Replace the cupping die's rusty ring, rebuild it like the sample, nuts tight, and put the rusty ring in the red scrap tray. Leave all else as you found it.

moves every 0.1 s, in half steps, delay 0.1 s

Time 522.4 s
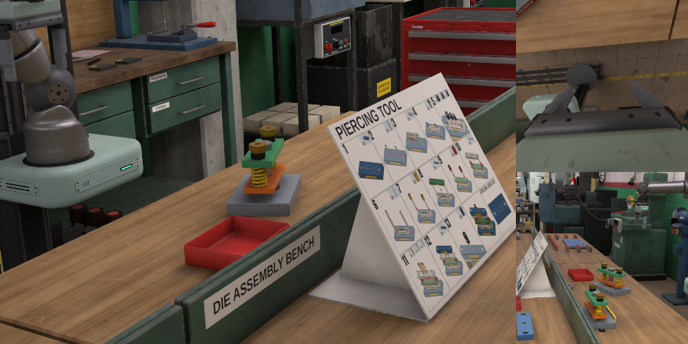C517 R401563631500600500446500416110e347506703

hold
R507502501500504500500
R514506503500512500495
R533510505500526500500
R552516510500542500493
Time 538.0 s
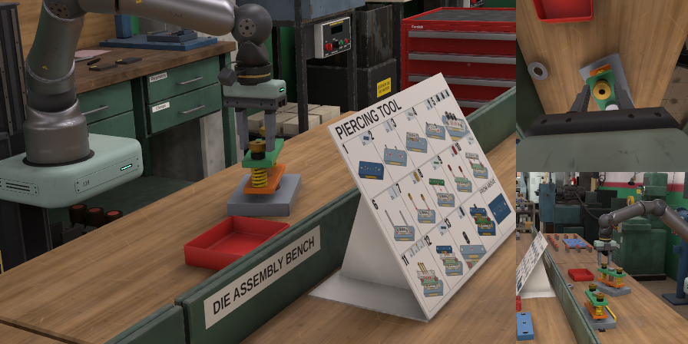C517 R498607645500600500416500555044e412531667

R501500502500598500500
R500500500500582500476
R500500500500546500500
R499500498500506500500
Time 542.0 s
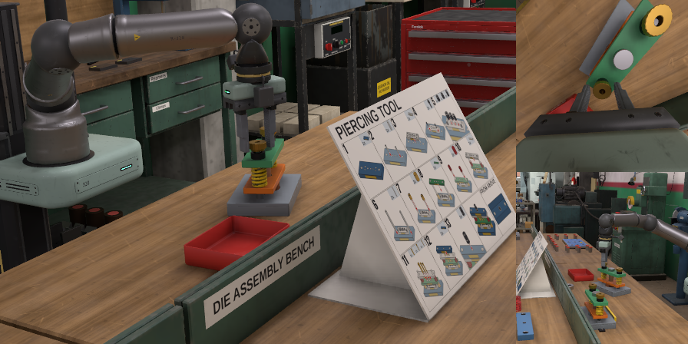C517 R498606645500600500590500543044e408554651

R500500500500608500500
R500500500500608500500
R500500500500610500500
R500500500500610500500
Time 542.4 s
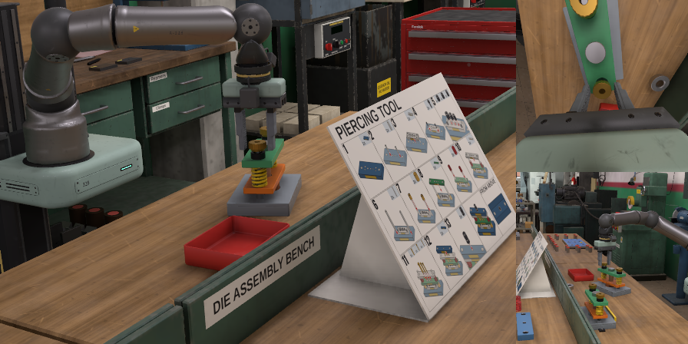C517 R498606645500600500593500464044e408548654

R500500500500608500500
R500500500500608500500
R500498500500608500500
R500498500500608500500
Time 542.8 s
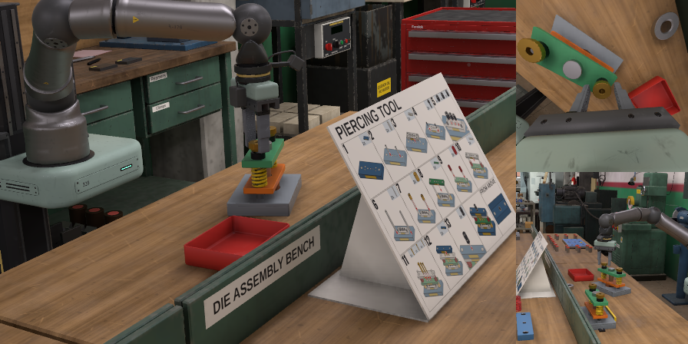C517 R498606645500600500536500407044e408542657

R500500500500610500500
R500500500500610500500
R500500500500608500500
R500500500500608500500
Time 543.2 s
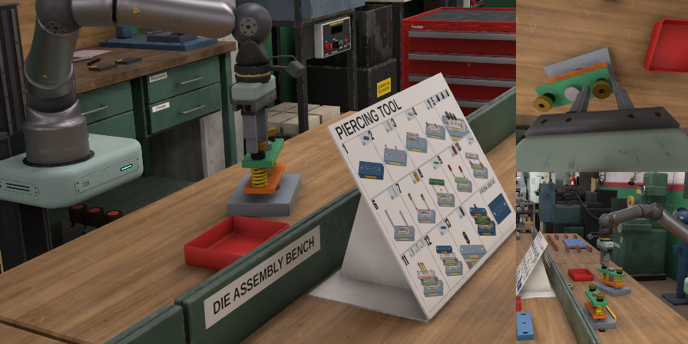C517 R498606645500600500454500411044e409536662

R500500500500610500500
R500500500500610500500
R500500500500608500500e506486515
R500500500500608500500e501496502
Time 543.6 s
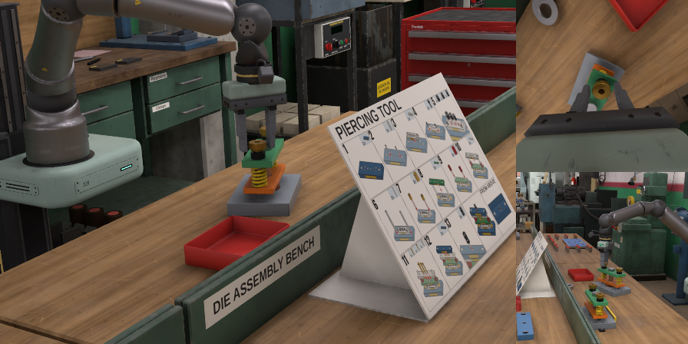C517 R498606645500600500403500474044e411531667

R499500498500610500500e500498500
R500500500500608500500e500500500
R501500502500608500500e499500503
R500500500500608500500e498500501
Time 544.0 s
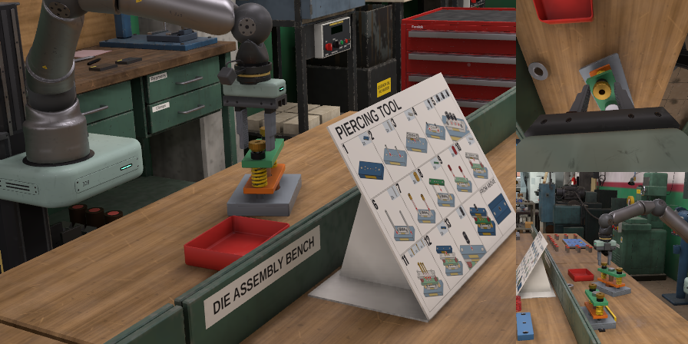C517 R498606645500600500416500554044e412531667

R500500500500598500500
R500500500500582500476
R500500500500546500500
R500498500499506498500
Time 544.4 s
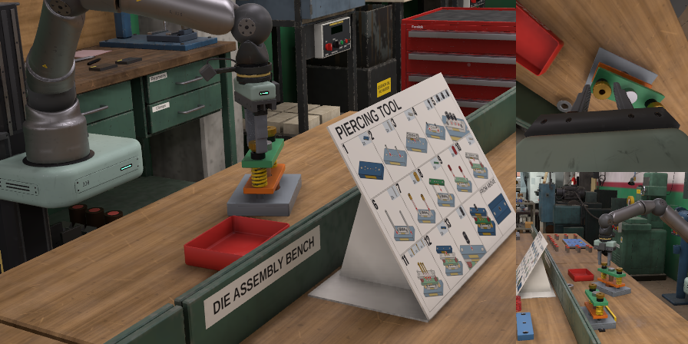C517 R498606645500600500474500597033e413529669

R500498500500464500500
R500498500500430500500
R500498500500408500500
R500498500500396500500
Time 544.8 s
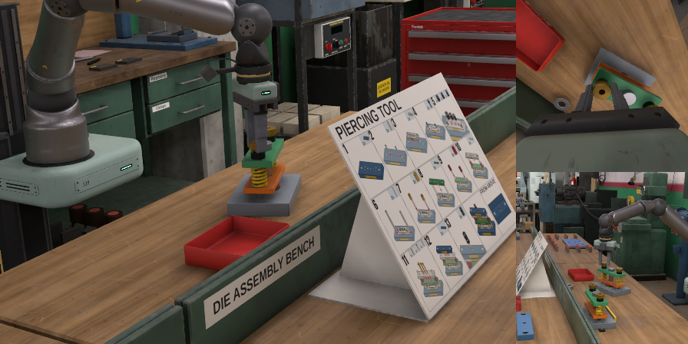C517 R498606645500600500454500589033e412531667

R500498500500392500500
R500498500502392499500
R500498500502392499500
R498498501500392500500
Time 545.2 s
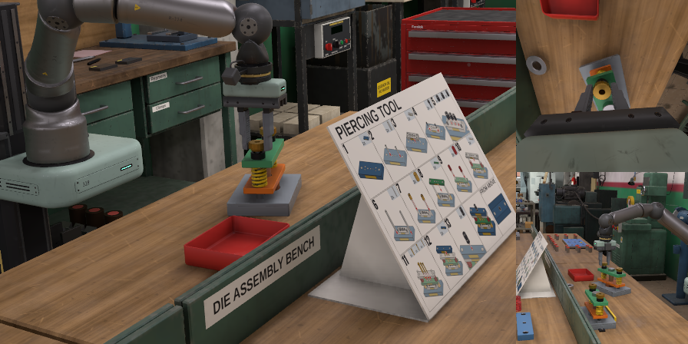C517 R498606645500600500404500528033e410536662

R498498501500390500500
R498498501500390500500
R498498501500392500500
R498498501502390499500
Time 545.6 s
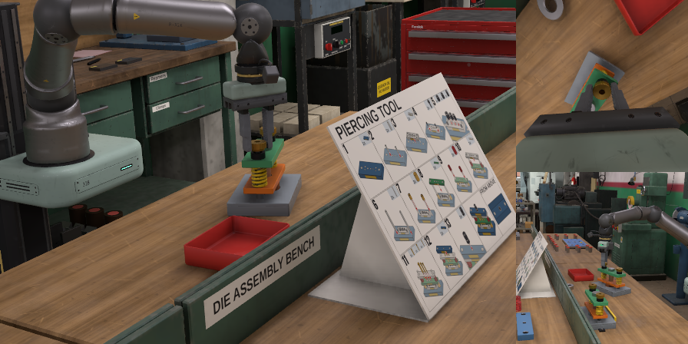C517 R498606645500600500415500447033e408542658

R498498501500390500500
R498498501500392500500
R498498501500392500500
R497498499500390500500
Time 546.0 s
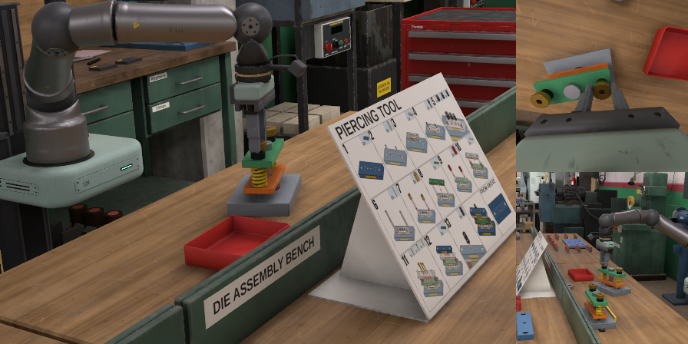C517 R498606645500600500482500402033e408547654

R497498499500390500500
R497498499500392500500e501528487
R497498499500392500500
R497498499500390500500
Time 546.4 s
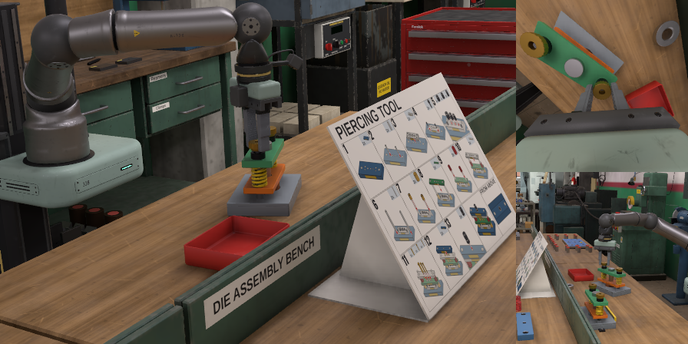C517 R498606645500600500561500421033e408553652

R497498499500390500500e503498501
R497498499500392500500
R499498498498392501500e501498502
R499498498500392500500e503494503
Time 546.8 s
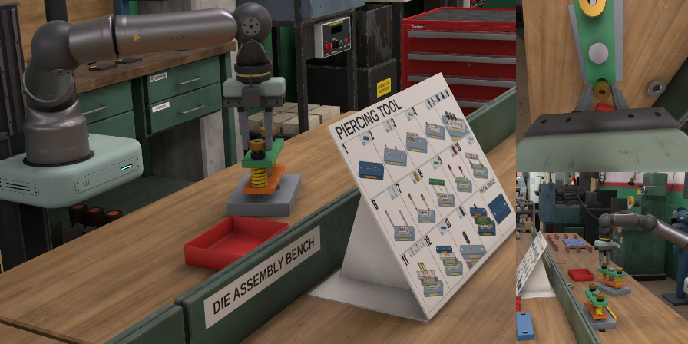C517 R498606645500600501600500493033e408555651

R499498498500402500500
R499498498499418498500
R499498498499452498500
hold
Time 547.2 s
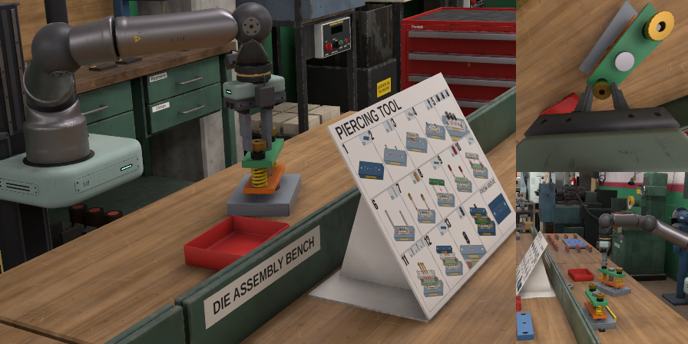C517 R498606645500600500579500562033e408556650

R499500498500498500500
hold
hold
R499500498500504500511
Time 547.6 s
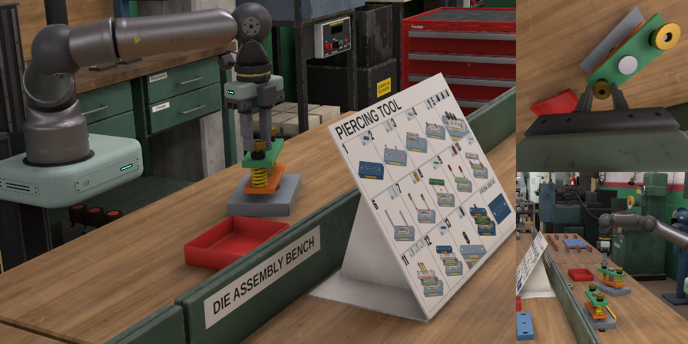C517 R498606645500600500574500567033e408556650

R499500498500510500500
R500500500500538500500
R501500502500570500500
R501500502500592500500
